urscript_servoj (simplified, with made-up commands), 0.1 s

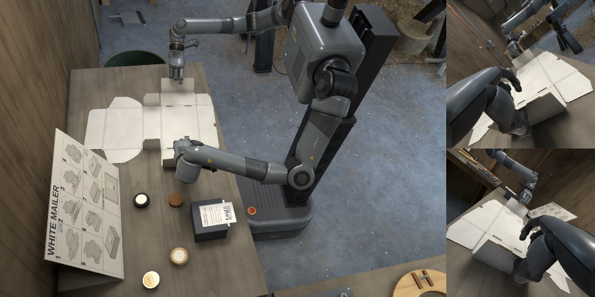R joints 15 45 -11 87 103 -78 -77, 526 -241 70, 5 37 -93, 11 92 37, 25, tips 17 18 108, 26 74 109, 6 44 75, -13 41 67. L joints 14 34 -10 94 90 -78 -69, 523 169 69, 3 -36 -93, -10 93 -36, 25, tips 17 -18 108, 26 -74 109, 6 -44 75, -13 -40 66. Torso joints 709. Base. Camera 580 927 1105, -16 -59 -79, -99 13 10
right: servoj([0.2617, 0.7783, -0.1931, 1.5216, 1.7963, -1.3568, -1.3496])
right: rq_move(190)
right: set_thumb([0.017, 0.018, 0.108])
right: set_index([0.026, 0.074, 0.109])
right: set_middle([0.006, 0.044, 0.075])
right: set_ring([-0.013, 0.041, 0.067])
left: servoj([0.2443, 0.5902, -0.1813, 1.6380, 1.5716, -1.3680, -1.2047])
left: rq_move(190)
left: set_thumb([0.017, -0.018, 0.108])
left: set_index([0.026, -0.074, 0.109])
left: set_middle([0.006, -0.044, 0.075])
left: set_ring([-0.013, -0.040, 0.066])
set_torso([0.709])
set_base([0.000, 0.000, 0.0000])

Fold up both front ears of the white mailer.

right: servoj([0.1106, 0.8684, -0.1435, 1.7698, 1.7927, -1.3411, -1.2654])
right: set_index([0.026, 0.075, 0.109])
right: set_middle([0.006, 0.043, 0.075])
right: set_ring([-0.013, 0.041, 0.066])
left: servoj([0.1172, 0.6546, -0.1610, 1.8694, 1.5571, -1.3867, -1.1118])
left: rq_move(191)
left: set_index([0.026, -0.075, 0.109])
left: set_middle([0.006, -0.043, 0.075])
set_base([0.000, 0.000, 0.0001])
